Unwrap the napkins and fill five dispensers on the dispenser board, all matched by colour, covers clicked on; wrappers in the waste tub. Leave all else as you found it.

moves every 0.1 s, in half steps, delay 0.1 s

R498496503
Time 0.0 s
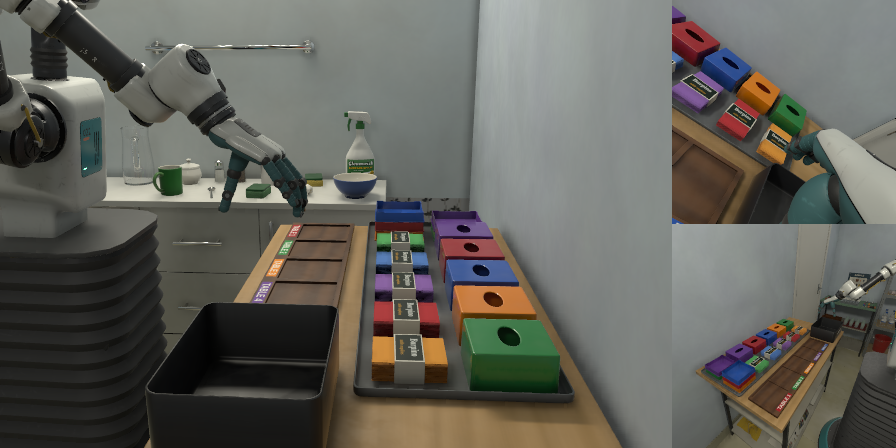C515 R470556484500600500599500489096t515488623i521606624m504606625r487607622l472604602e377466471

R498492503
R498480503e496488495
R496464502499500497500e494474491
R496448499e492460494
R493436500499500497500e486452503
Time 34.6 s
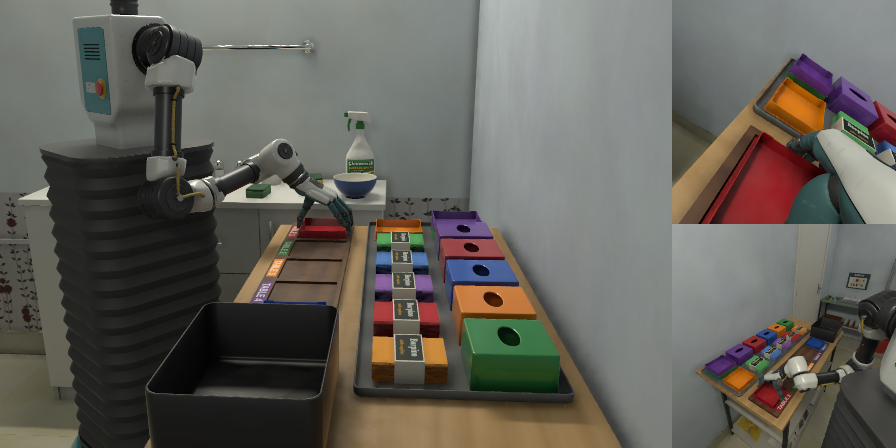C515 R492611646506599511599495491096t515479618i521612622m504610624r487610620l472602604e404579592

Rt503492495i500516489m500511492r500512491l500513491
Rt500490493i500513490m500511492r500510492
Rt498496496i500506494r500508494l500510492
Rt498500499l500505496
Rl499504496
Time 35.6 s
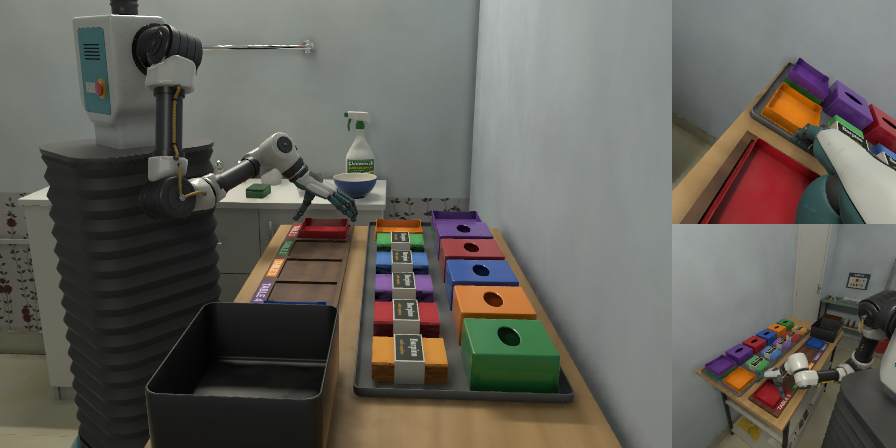C515 R492605646506599511599495491096t515471613i521622613m504623615r487623611l472617593e405578591

R557434502497500501500
R588464501496500502500
R611486500495500504500
R618496500494500501500
R618496500494500501500
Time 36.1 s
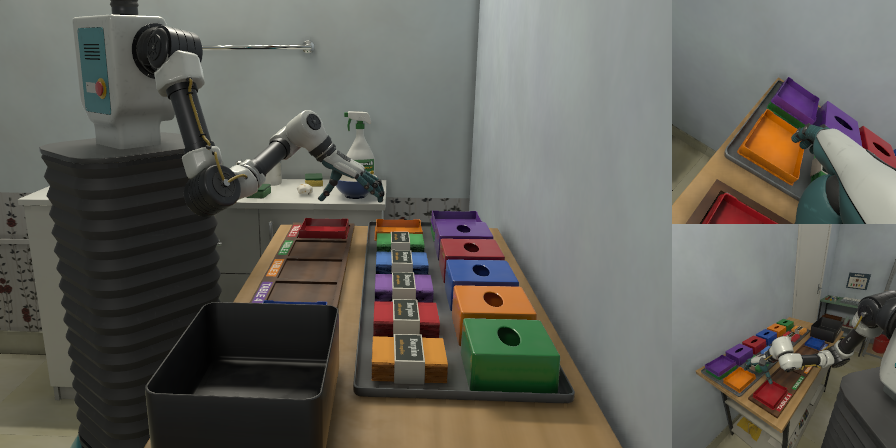C515 R512594645504600509600497491096t515471613i521622613m504623615r487623611l472617592e431573586

R614496502
R617496501496500499500
R618498500494500501500
R615498500494498501500
R617496501496498499500
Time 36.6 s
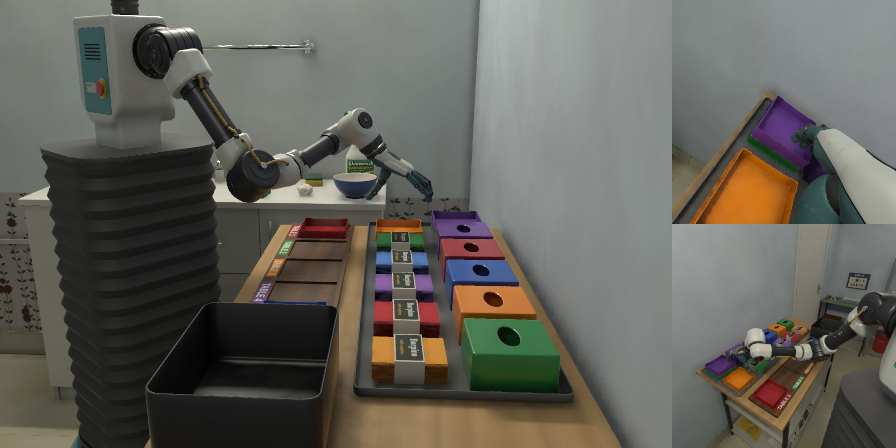C515 R543594644501600504600499491096t515471613i521622613m504623615r487623611l472617592e452567596

R614498502496500499500
R610498501496500499500
R598498501496500499500
R582498500496500499500
R558498503
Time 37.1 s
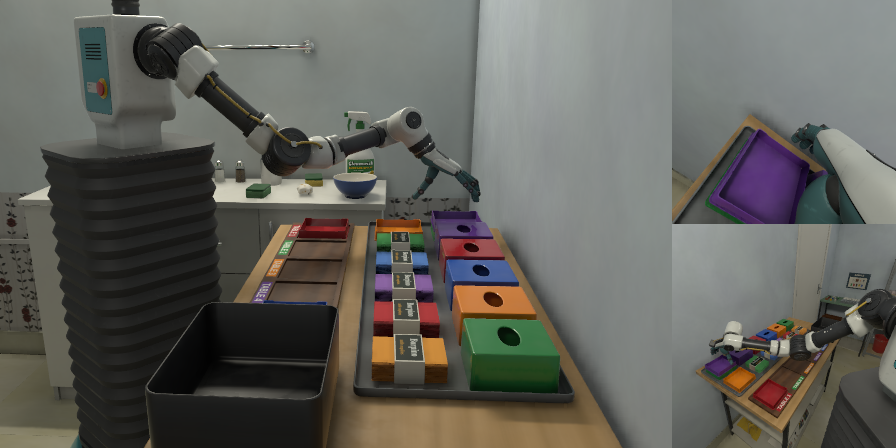C515 R571593643500600501600500491096t515471613i521622613m504623615r487623611l472617592e469557616

R528498505
hold
hold
R494498501498498499500
hold
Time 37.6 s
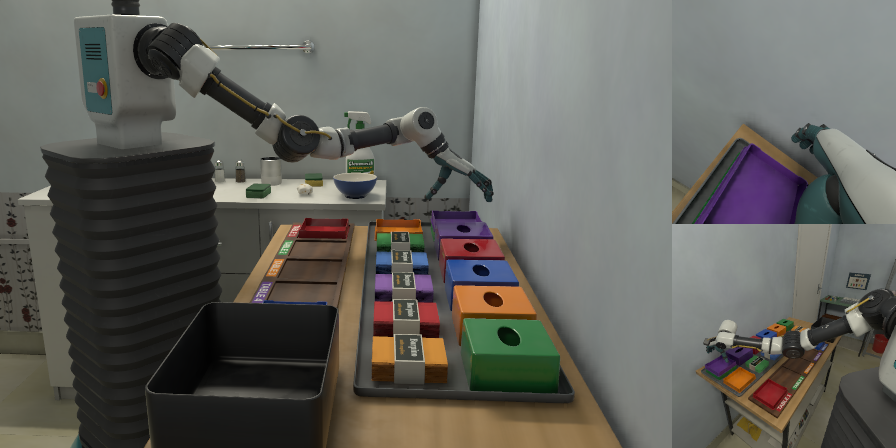C515 R577593643500600500600500492096t515471613i521622613m504623615r487623611l472618592e474551624

hold
R494516501t500499500m500499500
R493534500t500503502i500498501m500498500
R493542500t500499499i500501500m501500500
R496536499t500499500i500501500m500501500
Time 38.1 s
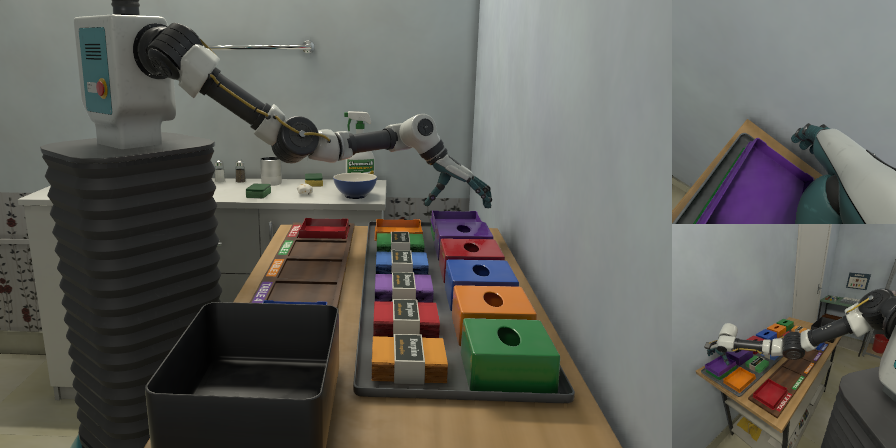C515 R577599643500600500600500492096t515472614i521621614m504621615r487623611l471618592e474551625

R497532501t500499499
R497528501
R497516501
R496504499
Rt500499500
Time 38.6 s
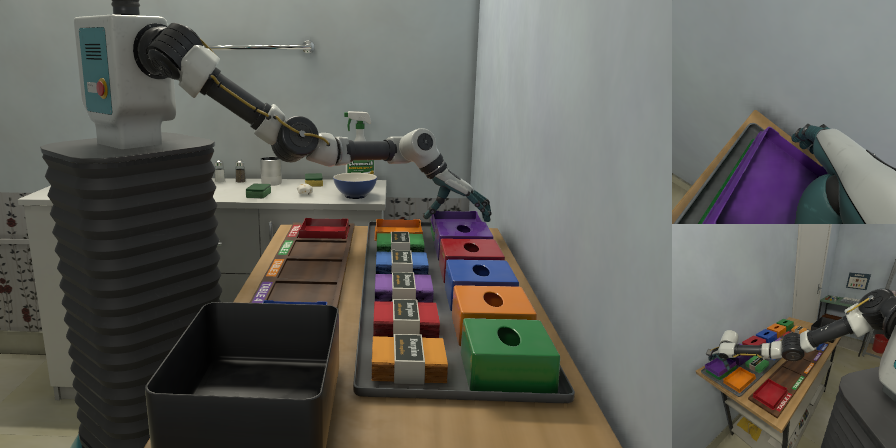C515 R577607643500600500600500492096t515471613i521622614m504623615r487623611l471618592e474551627

hold
Rt500499500
Rt500501500
R496494499t500501500
R492494497
hold
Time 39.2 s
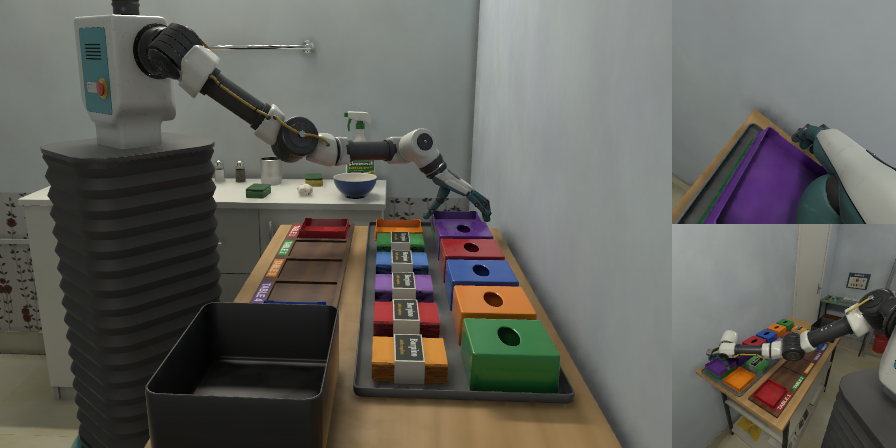C515 R577607643500600500600500492096t515471613i521622614m504623615r487623611l471618592e473552627

hold
hold
Rt500503503i500491506m500491506r500493506l500492507
Rt500510506i500487508m500488508r500489508l500488509
Ri500487509m500488508r500488508l500488509
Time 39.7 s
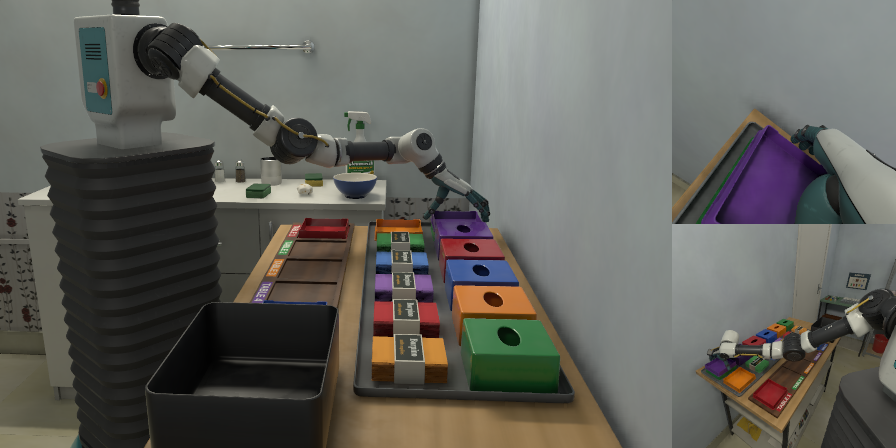C515 R576606643500600500600500492096t515473615i521618617m504618618r487620614l471614595e473552626

Rt500508504i500488506m500488505r500487506l500491506
Rt500501501i500499500m500501499r500495502l500501499
Rt500501500i500498500m500502498r500499500
Rt499508502i500497500m500502498
Ri500496501m500498500
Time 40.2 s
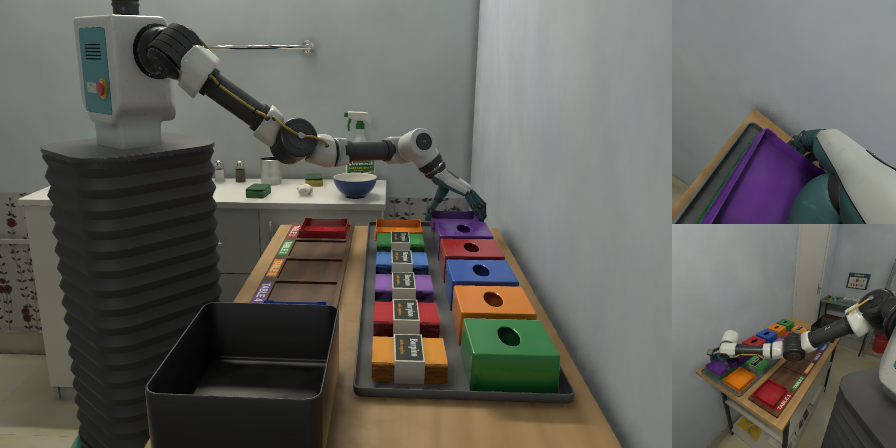C515 R576606643500600500600500492096t515478618i521611621m504612622r487610620l473603603e473552626

R497486501t500509503i500491504m500494503l499500500
R497460501t500508503m500494503
R492434497t499507502i500490504r501498501
R471422493t498507502
R443432488r500497501
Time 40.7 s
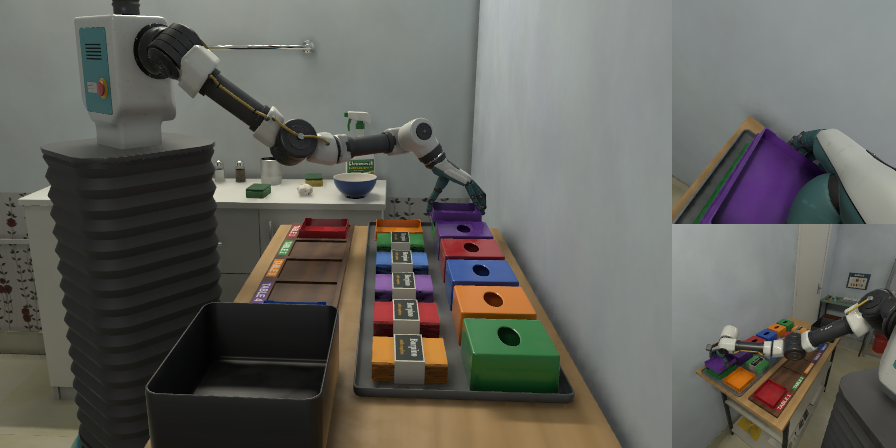C515 R575598643500600500600500492096t516482619i521612621m504611623r487611619l472601604e473553624

R415460486r500496501
R399484483502502501500
R388496480
R387496482
R387498482
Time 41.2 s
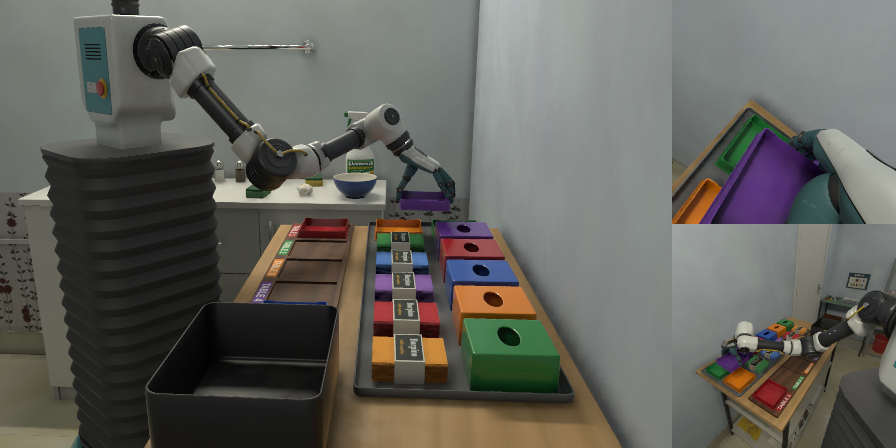C515 R553591639501600500600499491096t516481619i521612621m504610624r487610620l472601604e462562602

R389498483501502503500t497507502
R408498486
R432498490
R463498494
hold
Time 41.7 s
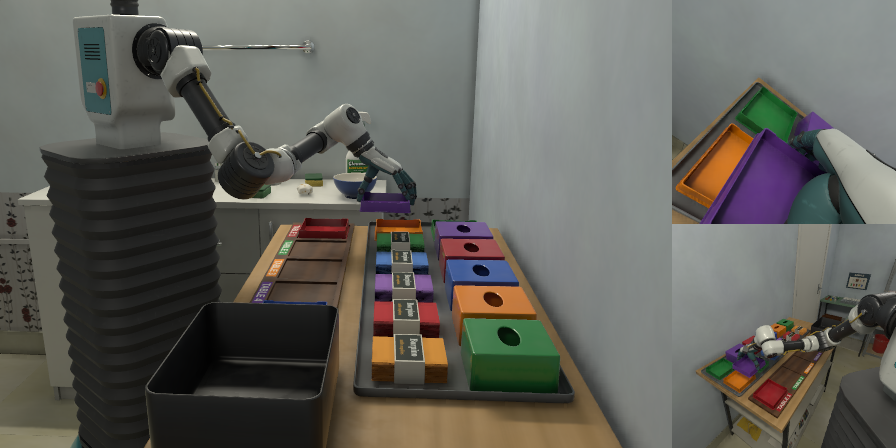C515 R530591635500600500600500490096t515481619i521612621m504610624r487610620l472601604e451561581

hold
R501498503
hold
hold
Rt497506501 B496499500
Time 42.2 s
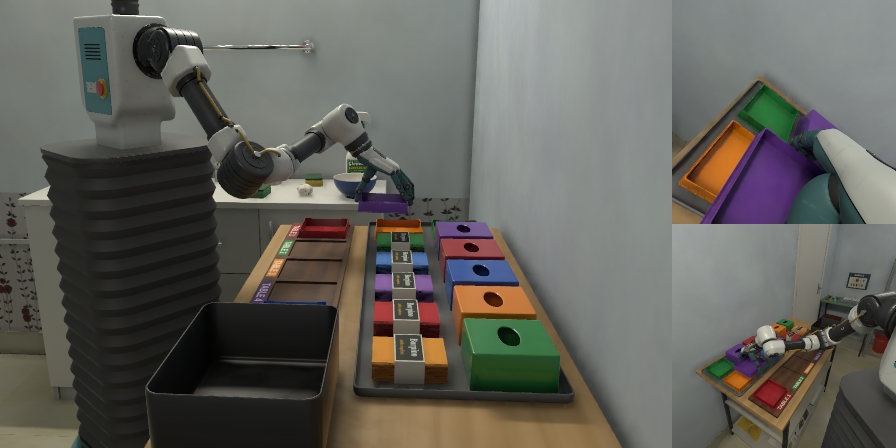C515 R529591635500600501600500490096t515481619i521612621m504610624r487610620l472601604e450560579

B491497500
B484494500
B477492500
B471490500
B465488500
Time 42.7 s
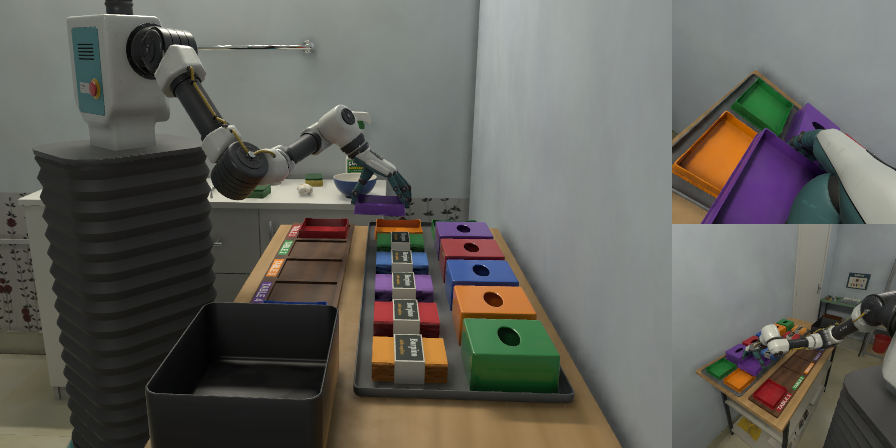C515 R526592629499600500600501490096t514481619i521611621m504610624r487610620l472602604e448560573

B461486500
B456484501
B452483501
B448482500
Rt499506501i499491503m501496500r501496502 B445481500
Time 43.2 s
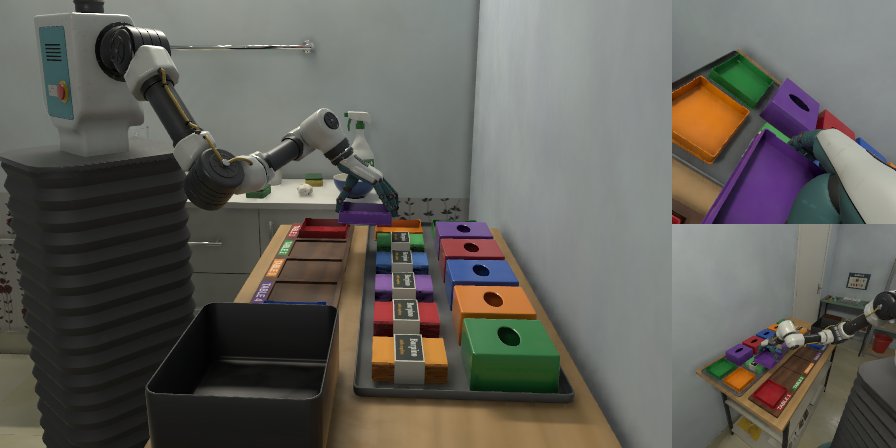C515 R516592608499600500600501491096t514481619i521611621m504610624r487610620l472602604e438560554

B444481500
B443480500
Rt499506502r500494502 B443480500
B443480500
B444481501
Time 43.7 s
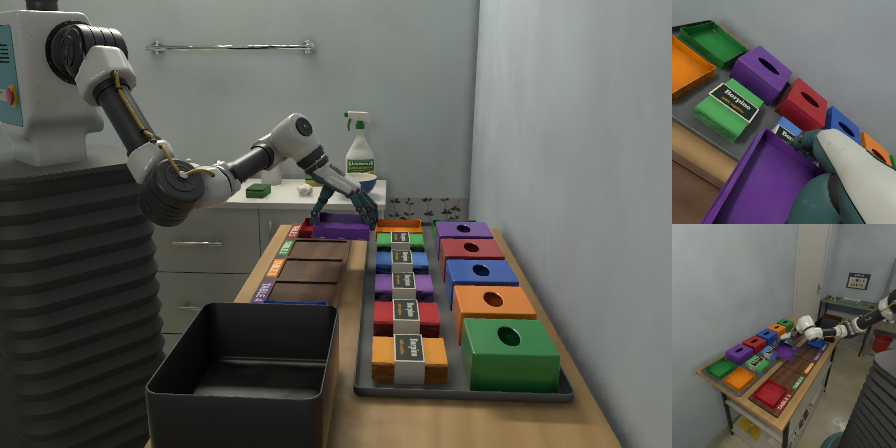C515 R502591580500600501600500491096t515481619i521611621m504610623r488610621l472602604e425560527

B447481501
B449482500
B452483500
B457485500
B462487500
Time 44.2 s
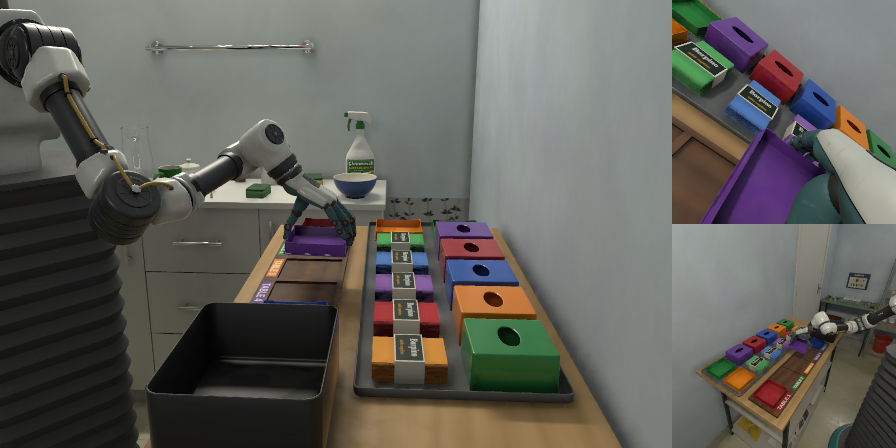C515 R489591555500600501600500491096t515481619i521611621m504610623r487609621l472602604e412560501

B467488500
B472490500
B479492500
B485495500
B492497500
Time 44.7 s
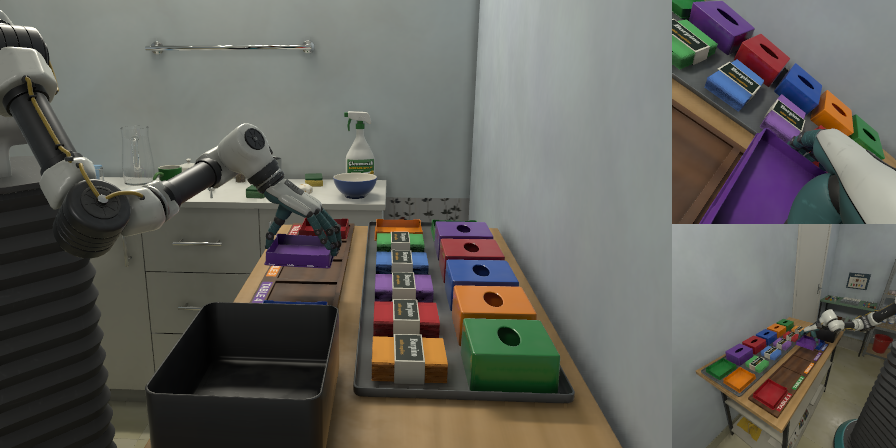C515 R482591540500600501600500491096t515481619i521611621m504610623r487609621l472602604e404560486

hold
hold
hold
hold
hold
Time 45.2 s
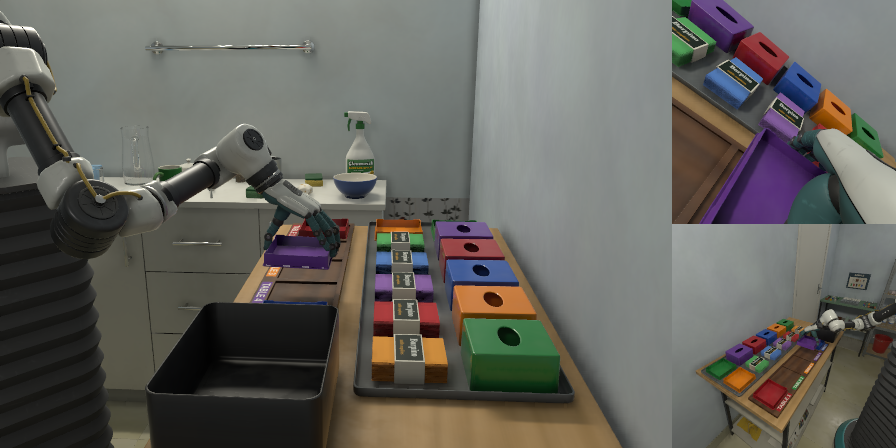C515 R482591540500600500600501491096t515481619i521611621m504610623r487609621l472602604e403560483

R498532499501500498500
R499568502504498498500
R498584503504498498500
R498570503
R499542502501500498500
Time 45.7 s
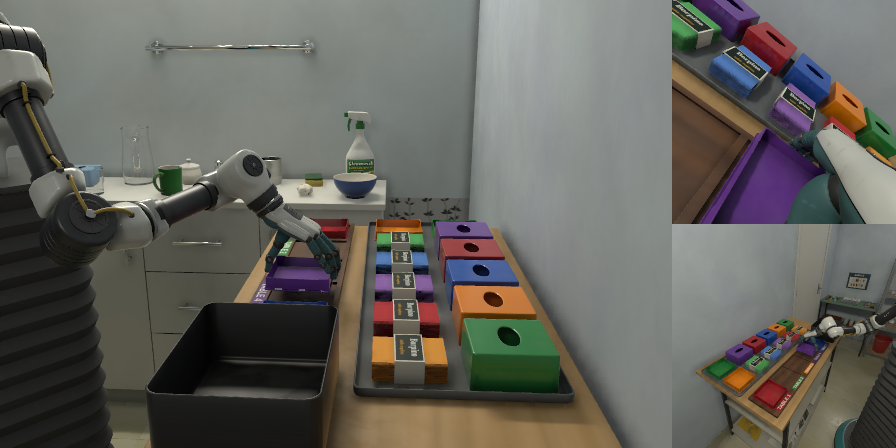C515 R482604540501600503600500492096t515481619i521611621m504610623r487609621l472602604e398565486

R499516502
hold
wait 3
Ri500492503m499496501r501494502
R501496503
hold
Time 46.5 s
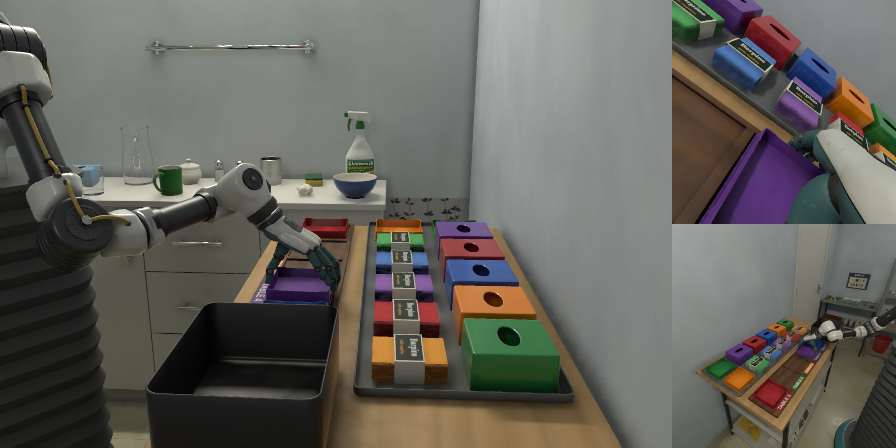C515 R482609540501600503600499492096t515481619i521611621m504610623r487609621l472602604e395568488

R501498503
hold
hold
R497500501499500497500
R496504502498498496500
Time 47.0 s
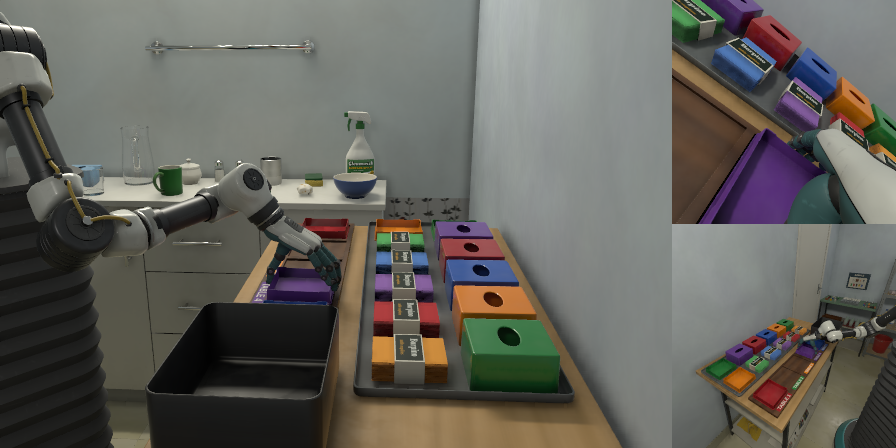C515 R483609540501600503600499492096t516480619i521611621m504610623r488609621l472602604e395568489

R496510502
R499510502
R499508502t497506502m501496501
hold
R499500502
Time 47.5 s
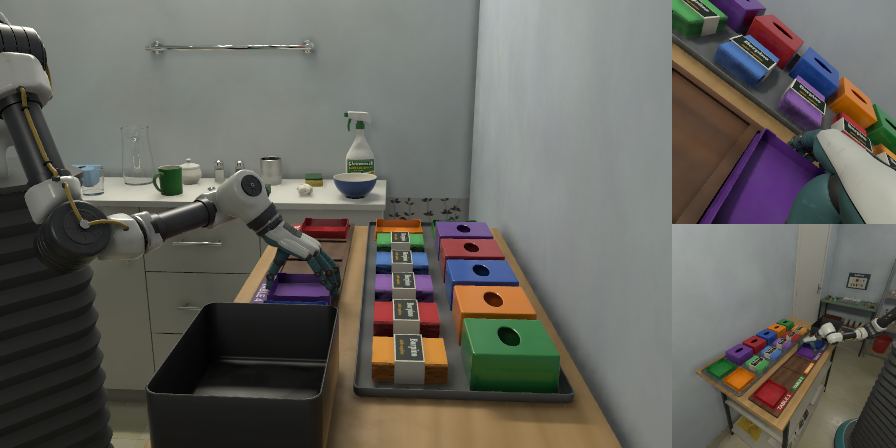C515 R483612540503600502600497493096t515480619i521611622m504609624r488609621l472602604e394569490

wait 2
Rt502505502i500494502m500498501r500495501
Rt499502501i500498501m500499500r500498501l500501500
Rt500499499i500501499m500501499r500501499
Rt499497498i500503498m500503498r500504498l500502499
Rt504495497i500505497m500505497r500505497l500504498
Rt501490493i500512491m500512492r500511492l500513490
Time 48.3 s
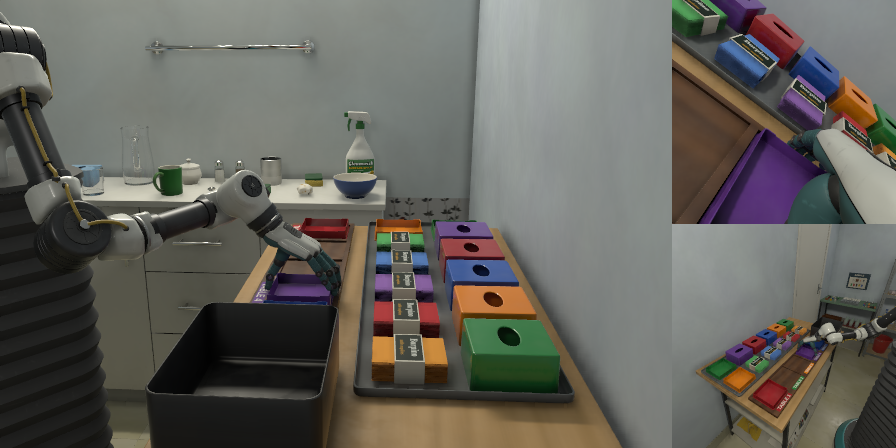C515 R483612540503600502600498493096t516478618i521612621m504611623r488611620l472603603e394570490

Rt496494496i500509494m500510493r500508494
Rt497498498i500505496r500508494l500509493
R499492502
R499474502i500499500l499504496
R500452500t500501500l499504496
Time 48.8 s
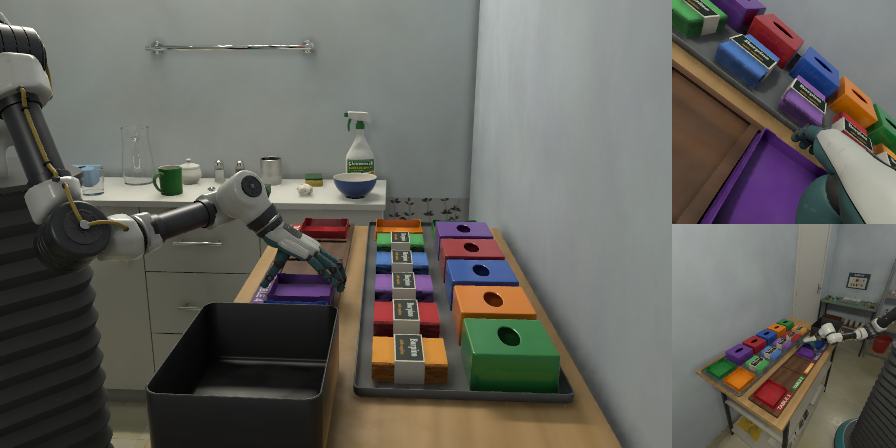C515 R483612540503600502600497493096t515471613i521622614m504622615r487623612l472615595e394570490

R504434501499500502500
R512428501498500503500
R514436500498500503500
R514450500498500503500
R509472501
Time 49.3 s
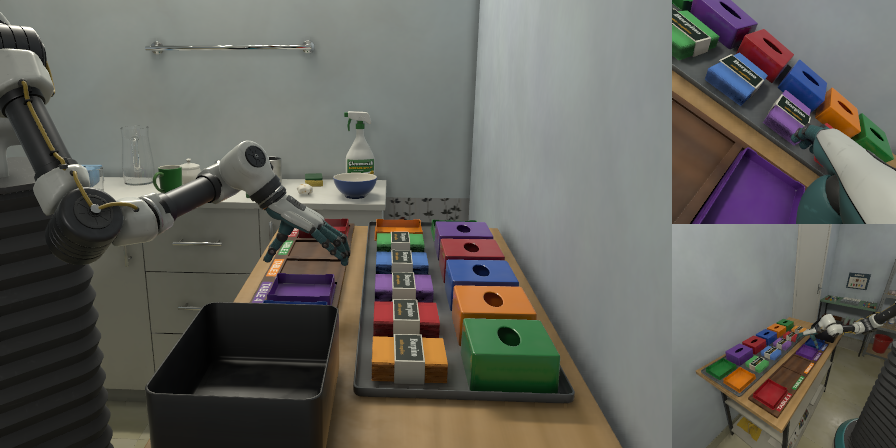C515 R485597540501600501600499492096t515472614i521622614m504623615r487623611l472616593e401563486

R502488501499500502500
hold
hold
R499496502
B503501500
B508503500
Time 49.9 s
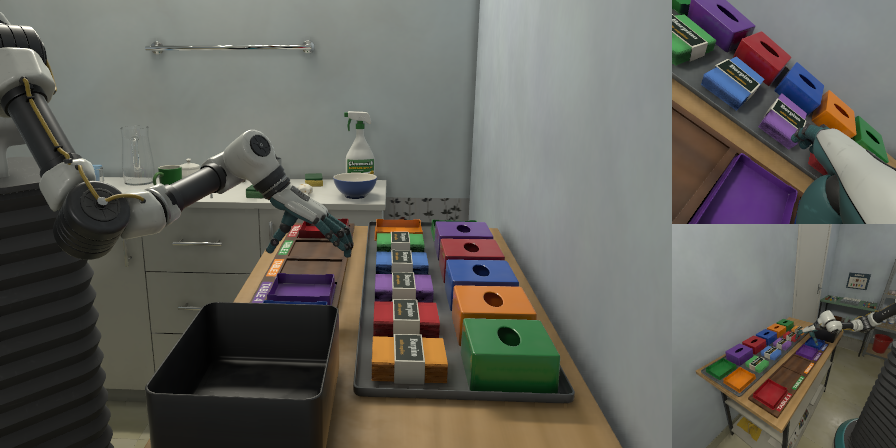C515 R486594540500600500600500492096t515472614i521622614m504623615r487623611l472616593e404561485

R499498504 B514504500
B519506500
B525508500
B530510501
B535512501
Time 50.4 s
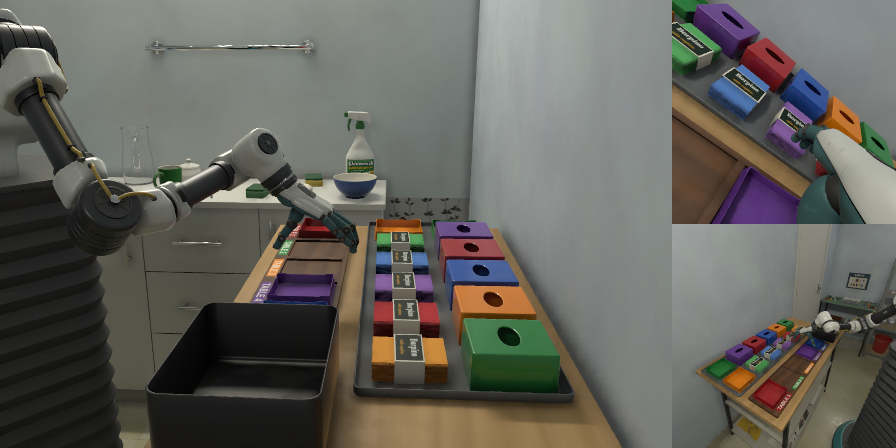C515 R489594546500600501600500492096t514472614i521622614m504623615r487623611l472616593e407562493

B539513501
B543514500
B546515500
B549517501
B552517501
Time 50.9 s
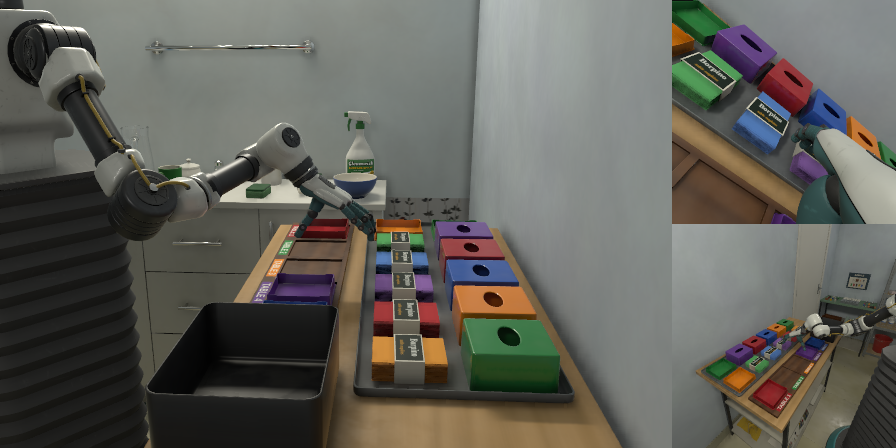C515 R499594566500600500600500493096t514472614i521622614m504623615r487623611l472616593e417561512

B553518501
B555518500
B556519501
B556518501
B555518501
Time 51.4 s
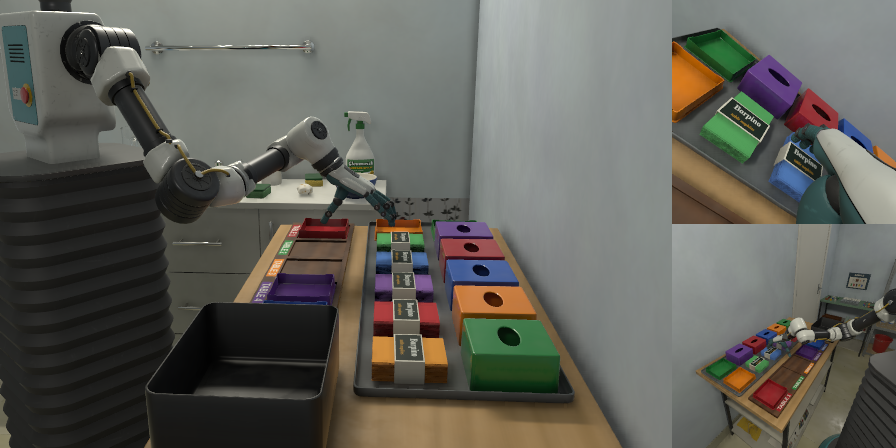C515 R512594593500600500600500493096t514472614i521622614m504623615r487623611l472616593e431561539

B555518500
B553518500
B550517501
B548516501
B545514501
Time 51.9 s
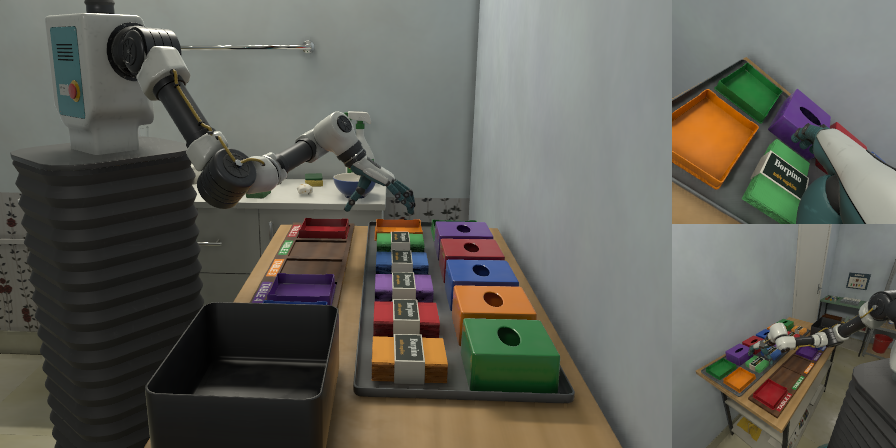C515 R526594620500600500600500493096t514472614i521622614m504623615r487623611l472616593e444561565

B541513500
B536512500
B532511500
B527509501
B522507501
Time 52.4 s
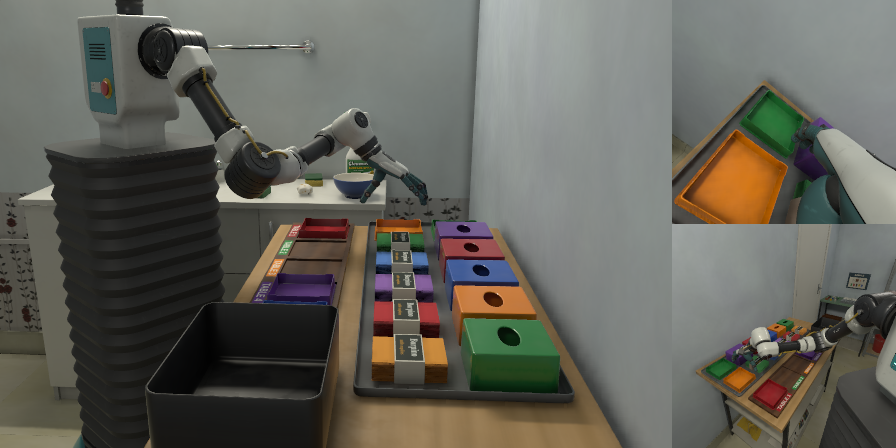C515 R536594640500600500600500493096t514472614i521622614m504623615r487623611l472616593e454561584

B516505500
B511504500
hold
hold
hold
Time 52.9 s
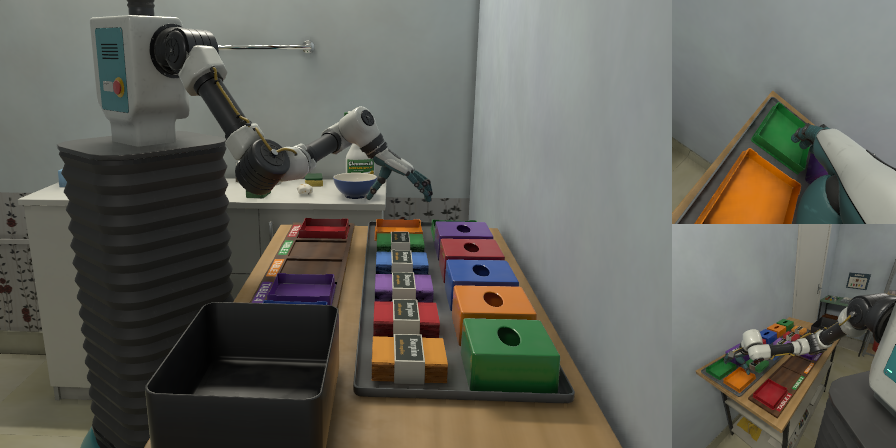C515 R539594647500600500600500493096t514472614i521622614m504623615r487623611l472616593e458561592

hold
hold
hold
R504528501t501498499i500502499m500501499r500501499l499504496
R510558499500502500500
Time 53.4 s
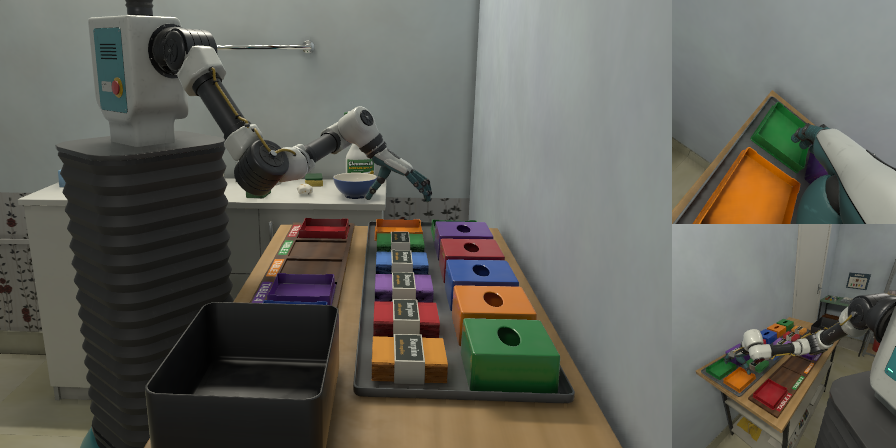C515 R539594647500600500600500493096t514472614i521622614m504623615r487623611l472616593e458561592

R508570498m500501499
R507560500
R503550499498500499500
R500542500
R497524501
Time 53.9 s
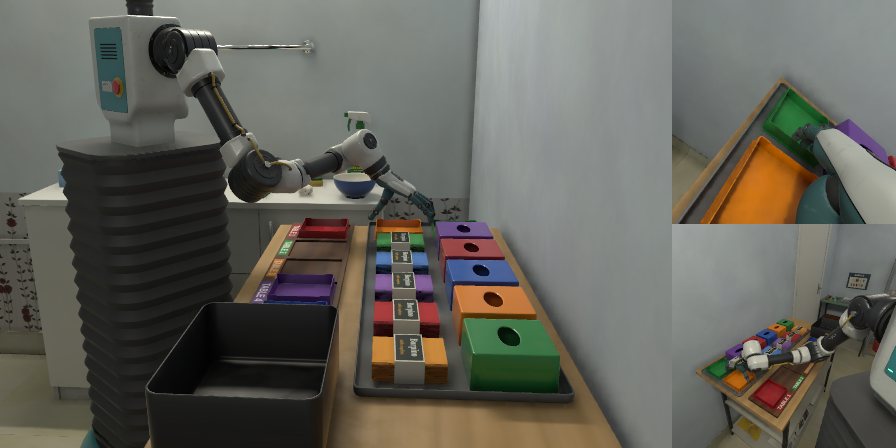C515 R541609646499600500600501493096t515470613i521623613m504624614r487624610l471619590e453568598

hold
hold
hold
Rt500507505i500487509m500488509r500488508l501488510
Rt500512508
Ri500486509m500488508r500488508l501488509
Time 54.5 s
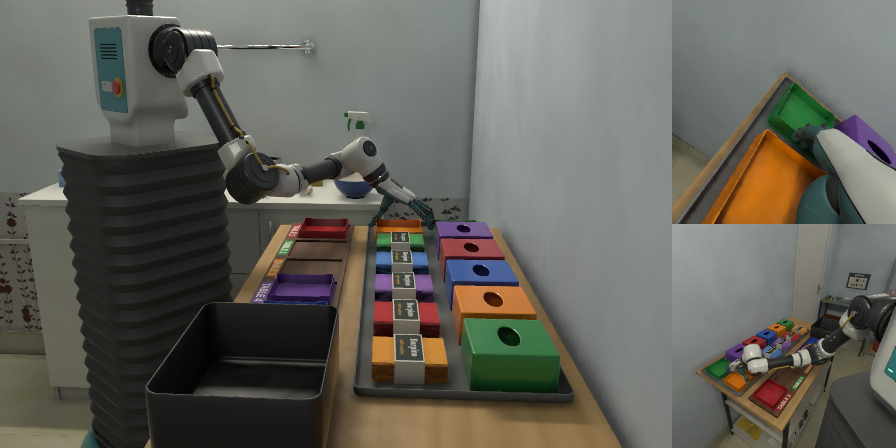C515 R541613646500600500600500493096t515471614i521621615m504622616r487622612l471617593e451569600

Ri500491505m500487505r500489505l500493504
R499498502t500499499i499496501m500500499r500494504l499499501
Rt500500498i499493502m500501498r500499501l499502499
Rt499508501i500493501m500502498
Rt500509503i500495502m500499500r500497501
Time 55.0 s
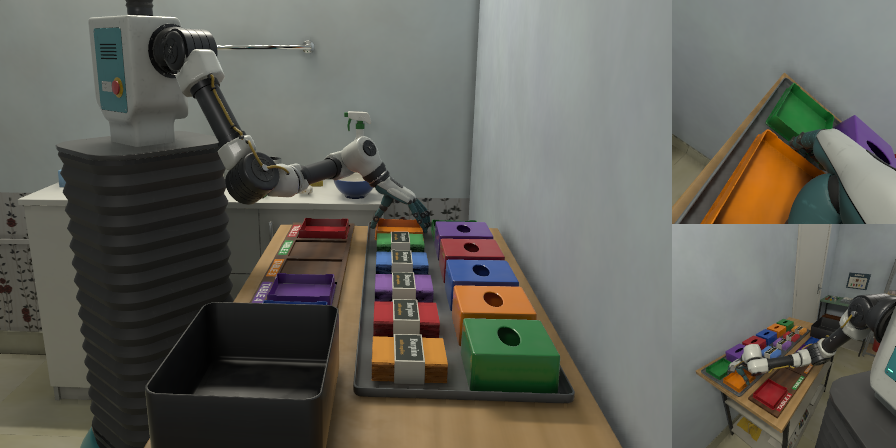C515 R541613646500600500600500493096t516476617i521610622m504610622r487608621l472603603e451569600

R499484502t500512504i500492503m500495502r500497501l500498501
R499460502t499509503i500490504
R496438499t498507502m500495502r500496501
R487426494t497506502i500488505r500495501
R477436487500502500500
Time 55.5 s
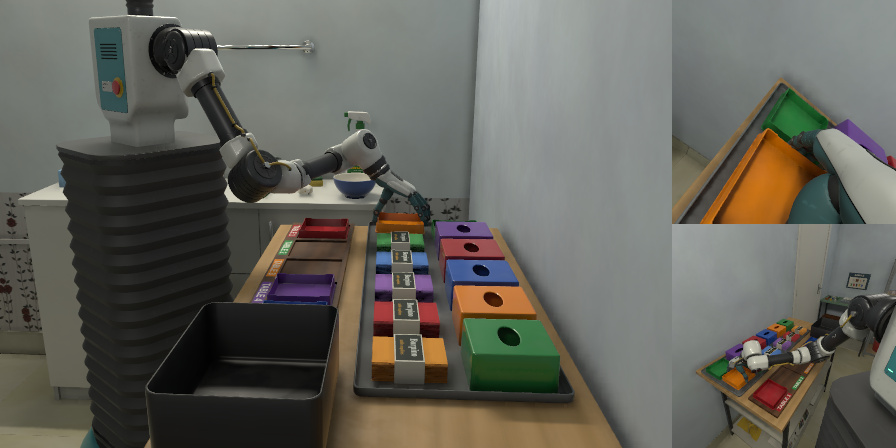C515 R541606646500600500600500492096t517481619i521612621m504610623r487610621l472602603e453567597

R467460481
R469482482m500497501r501497501
hold
R494496501
hold
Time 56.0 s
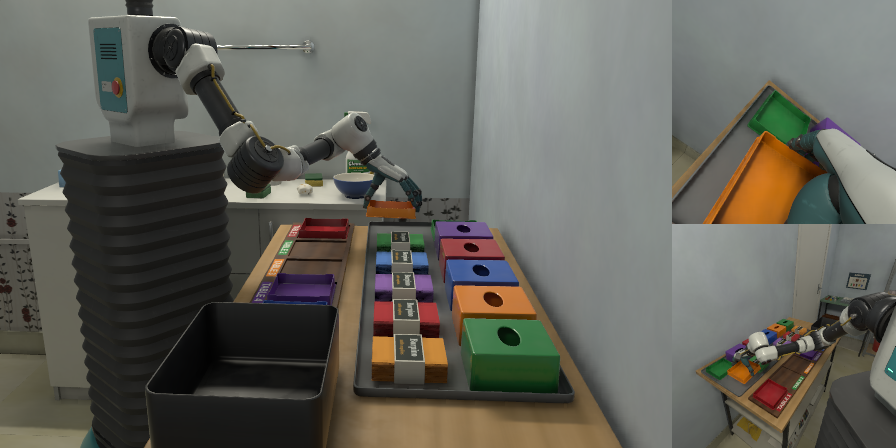C515 R535597642500600500600500491096t516480619i522612622m504609624r488609621l472602603e455558585

Rt498508502i499489504r500497501
hold
hold
B494499500
Rr500495501 B484498500
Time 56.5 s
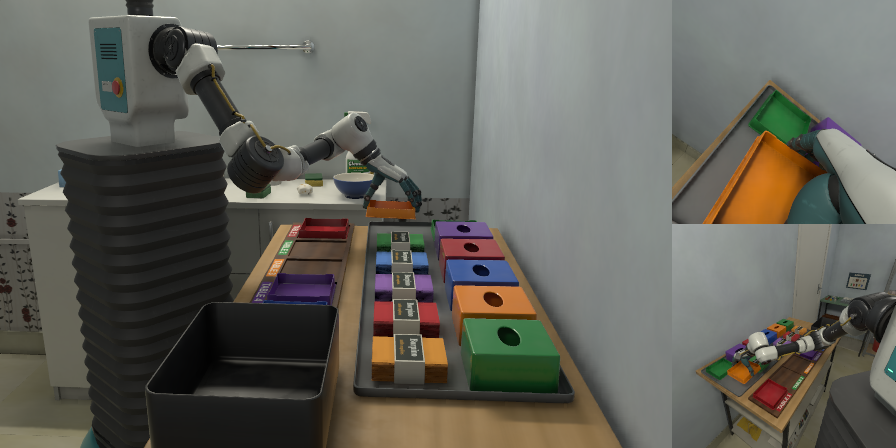C515 R535597642500600500600500492096t515480619i521612622m504609624r487609621l472602603e455558585

B472496500
B462495500
B452494500
B444493500
B437492500
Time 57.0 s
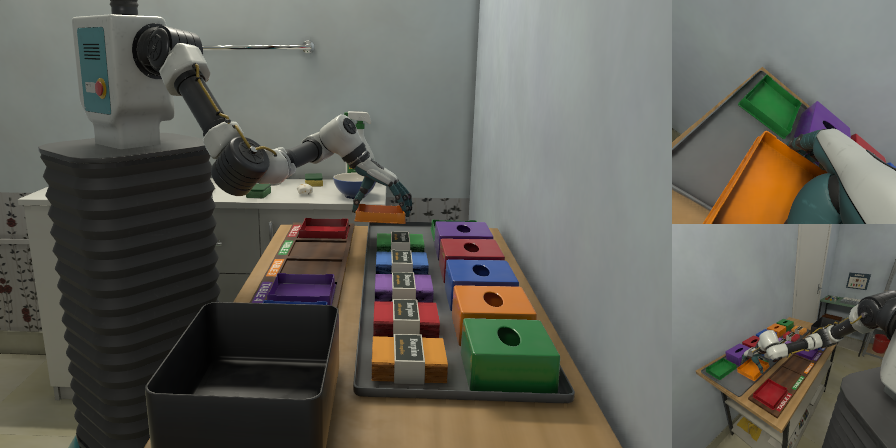C515 R526598630500600500600500492096t516480619i521612622m504609624r487609620l472602603e446557572

B433491499
Rt497507501m501497500r501496501 B431491499
B431491500
B432491500
B437492500
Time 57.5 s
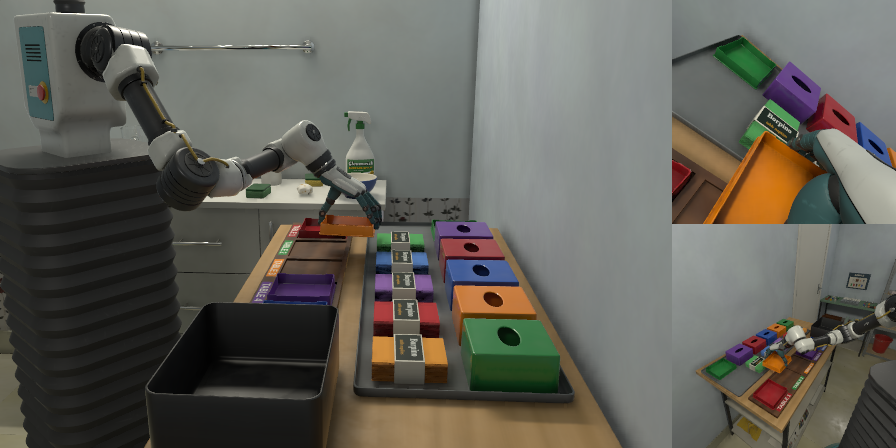C515 R505598603500600500600500491096t515480618i521612622m504609623r488609620l472602603e425558545

Rt498507502i500490503 B442492500
B449493500
B458494500
B468496500
B479497500
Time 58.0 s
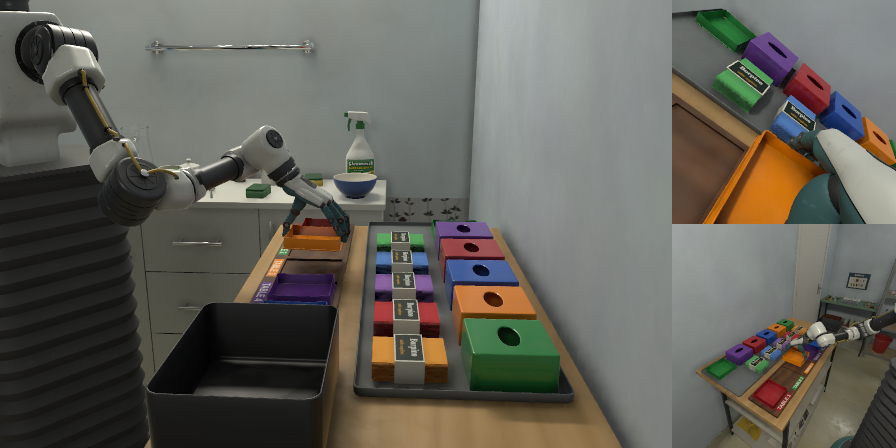C515 R487597579500600500600500491096t515480618i522611622m504609623r488609620l472602603e407559523

Ri499492503r499495502
hold
hold
Rt499507502r500493502
hold
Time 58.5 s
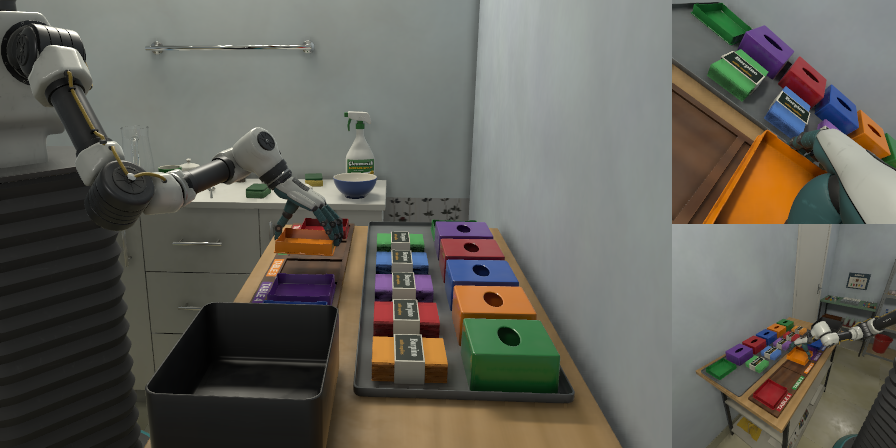C515 R484598576500600500600500491096t515480618i521611622m504609623r487609621l472602603e404559519

hold
hold
hold
hold
R506520506505498496500
